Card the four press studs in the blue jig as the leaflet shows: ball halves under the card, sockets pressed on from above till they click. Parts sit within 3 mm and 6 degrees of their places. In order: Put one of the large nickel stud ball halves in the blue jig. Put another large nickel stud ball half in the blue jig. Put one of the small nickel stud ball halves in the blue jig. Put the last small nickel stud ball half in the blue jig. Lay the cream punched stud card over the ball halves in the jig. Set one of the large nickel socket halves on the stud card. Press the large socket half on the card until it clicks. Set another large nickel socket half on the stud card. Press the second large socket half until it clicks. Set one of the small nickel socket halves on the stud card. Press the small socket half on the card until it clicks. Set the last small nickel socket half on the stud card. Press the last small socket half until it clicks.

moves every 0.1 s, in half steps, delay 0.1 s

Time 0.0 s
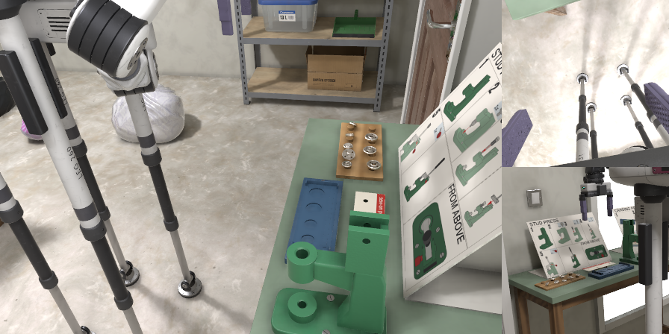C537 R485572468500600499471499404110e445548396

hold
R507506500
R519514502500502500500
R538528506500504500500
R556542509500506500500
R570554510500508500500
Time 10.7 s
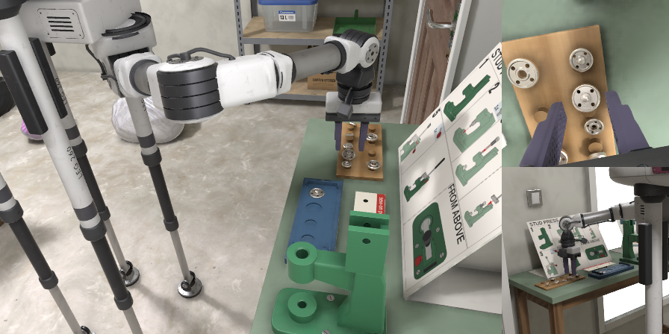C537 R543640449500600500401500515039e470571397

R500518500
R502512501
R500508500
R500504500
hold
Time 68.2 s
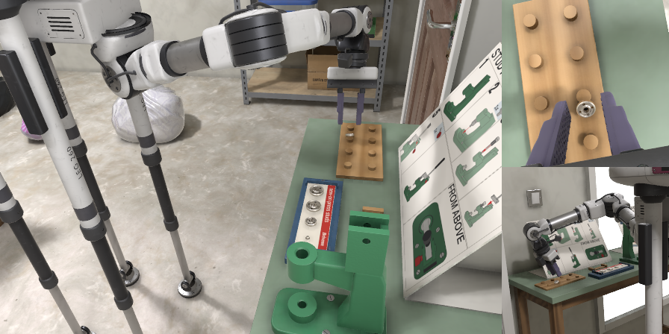C537 R547636469492589455401500517031e496564424

R504516508e508496516
hold
hold
hold
hold
R499510494
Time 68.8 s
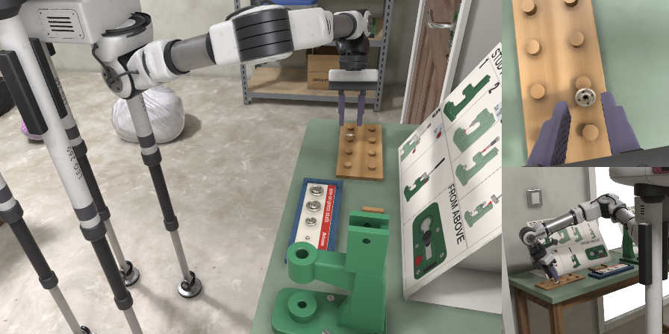C537 R547639471492588454401500516031e499564429

R498518489500498500500
R498524486
R497522488
R499518492
R499512494
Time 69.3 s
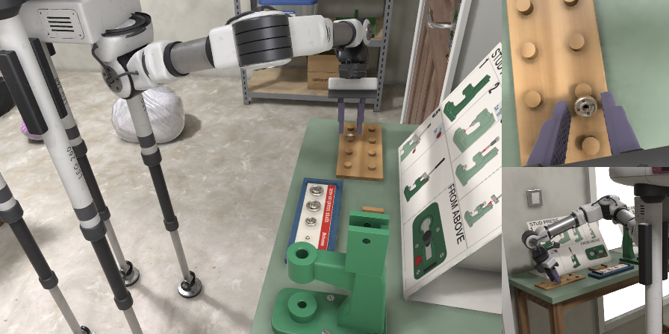C537 R547643468492588454401500516031e498566427

hold
hold
hold
R500500500498500499486
hold
R500500500500500500500
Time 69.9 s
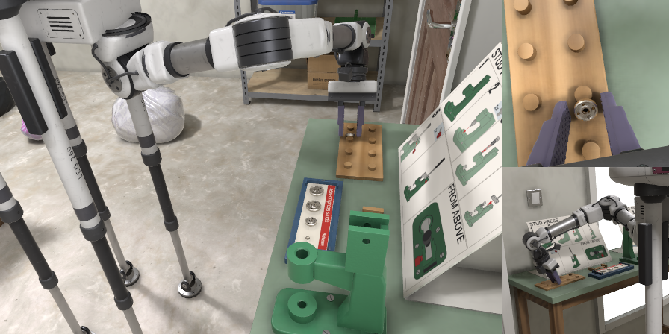C537 R547644468493588453401500516031e498566427

hold
hold
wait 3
R500482500500500500507
R498464493
R489452469506500499500
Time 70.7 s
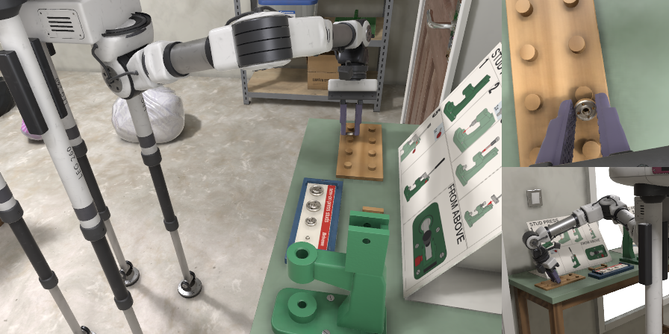C537 R547642468493588453401500516021e498566427

R476456442511502498500
R464470415515502496500
R458488400515502496500
R455498393517504498500e403526396
R457502395518504496500e398538403
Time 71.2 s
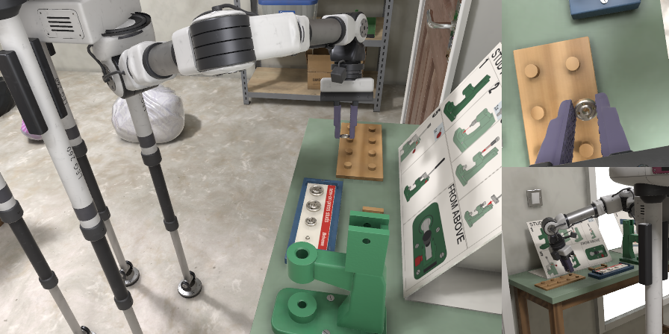C537 R539634449495593463401501517021e483560411

R456502392518504496500e393532416
R456502392515502496500e391520432
R455500393517504498500
R457502395517504498500
R455502393517504498500
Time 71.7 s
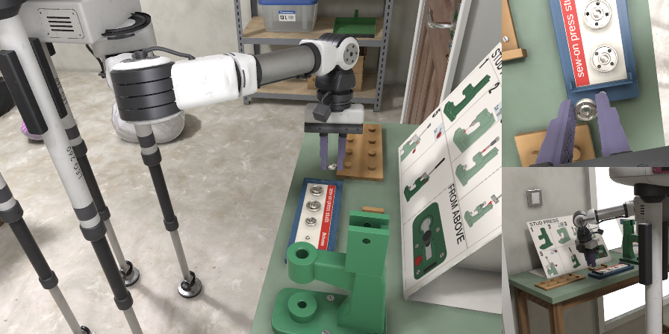C537 R528635422497598479402501520021e455567391

R457502395517502498500
R455502393517502498500
R457502395515504496500
R461508403515504496500
R467514415514502498500
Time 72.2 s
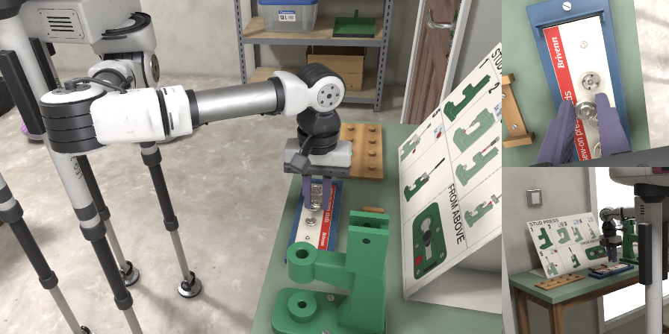C537 R517635395499600493403501523021e431573384

R476522442510502500500
R486526469
R496518489501500498500
R500508497
hold
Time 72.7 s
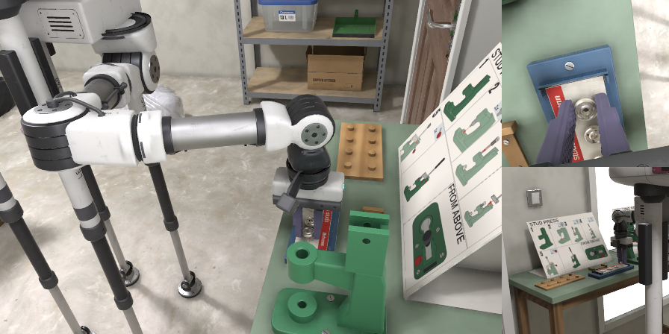C537 R512640385500600500403500524021e422579382

hold
hold
R499506502
R499512502
R499514502
R500510500
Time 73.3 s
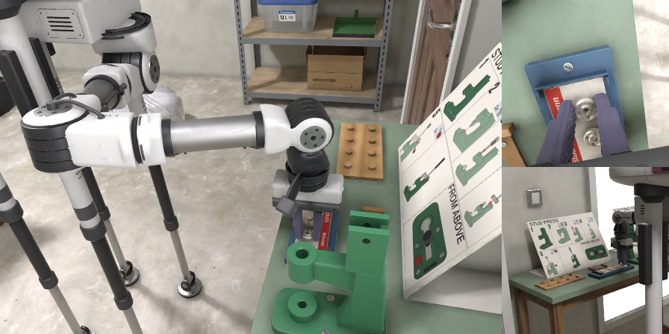C537 R512642385500600500403500524021e422579382

hold
hold
hold
R500500500500500500510
R500500500500500500507
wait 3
